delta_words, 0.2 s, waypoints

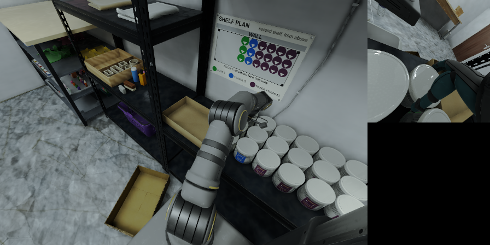R 214 630 505, -1 100 0, -98 -1 -19, 81, tips 12 -11 102, 18 91 102, 4 89 106. Base. Head -48 47. Camera 1245, 0 73 69, 100 0 0

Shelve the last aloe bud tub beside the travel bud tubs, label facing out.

R right 1 up 1 tipaway 0t501500500i500501500m500499500 E500500
